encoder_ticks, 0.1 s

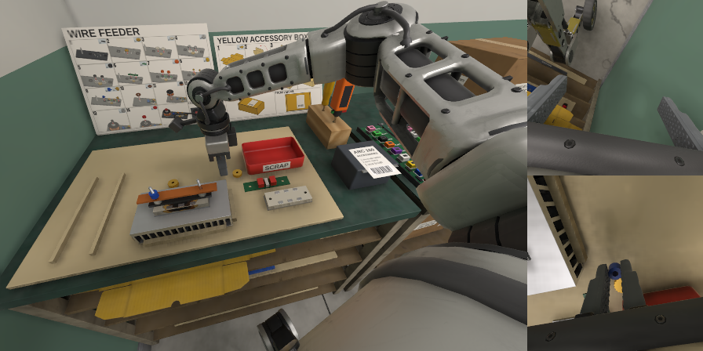R joints 103 29 -115 85 -76 73 -21, 501 -144 50, 0 0 -100, 95 -30 0, 15. L joints 132 -2 47 142 33 79 29, 20 375 246, 0 0 -100, 0 100 0, 110. Torso joints 282. Base. Head -30 45. Camera 110 -41 408, 61 -36 -70, -51 -86 0
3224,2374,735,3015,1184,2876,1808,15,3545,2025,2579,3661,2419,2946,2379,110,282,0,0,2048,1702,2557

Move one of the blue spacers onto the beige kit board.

3199,2370,727,3014,1164,2850,1814,0,3545,2025,2580,3661,2420,2946,2379,110,282,0,0,2048,1702,2557
